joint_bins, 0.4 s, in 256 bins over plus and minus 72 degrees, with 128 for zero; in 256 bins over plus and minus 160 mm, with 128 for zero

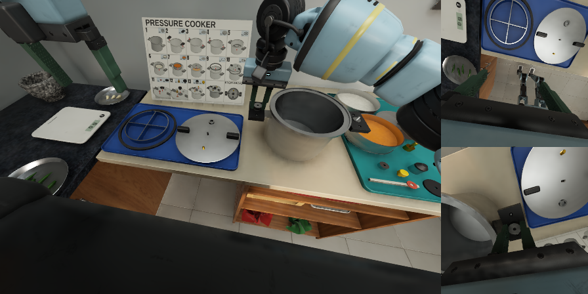R joints 121 10 -84 70 -87 98 -118, 570 -34 135, 1 0 -100, 4 100 0, 23. L joints 148 60 -89 112 117 -110 57, 399 304 270, 0 0 -100, 0 -100 0, 110. Torso joints 422. Base. Camera 179 13 421, 59 11 -80, 18 -98 0

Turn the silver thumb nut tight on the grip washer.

128 128 127 128 129 127 212 39 128 128 128 128 128 128 128 255 128 128 128 128
